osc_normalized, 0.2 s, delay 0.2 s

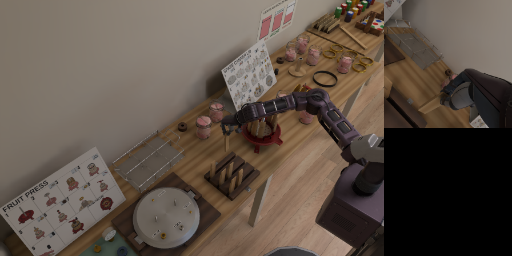R 628 -104 216, 0 0 -100, 100 4 0, 3, tips 12 30 105, 21 45 106, 6 48 106, -8 35 51, -18 34 46. Base. Camera 105 755 1331, 44 -51 -74, -76 -65 0

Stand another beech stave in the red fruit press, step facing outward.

[0.106, -0.294, 0.125, 0.000, -0.003, 0.135, 1.00, 0.000, 0.000, 0.000, 0.000, 0.000, 0.000, 0.000, 0.000, 0.000, 0.000, 0.000, 0.000, 0.000, 0.000, 0.000, 0.000, 0.000, 0.000]
